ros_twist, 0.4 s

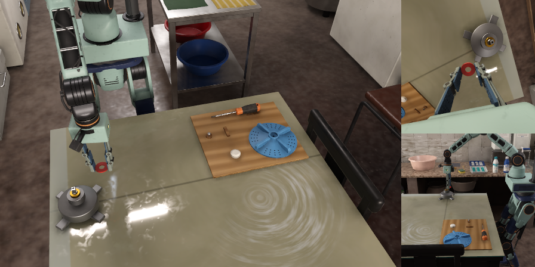R 602 -71 153, 0 2 -100, -20 -98 -2, 38. Base. Camera 1370 12 1009, -68 20 -71, 26 96 2

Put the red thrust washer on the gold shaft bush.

twist: {linear: {x: 0.070, y: -0.195, z: -0.023}, angular: {x: -0.01, y: -0.01, z: -0.17}}
gripper: {position: 0.028}
cmd_vel: {linear: {x: 0.000, y: 0.000}, angular: {z: 0.000}}
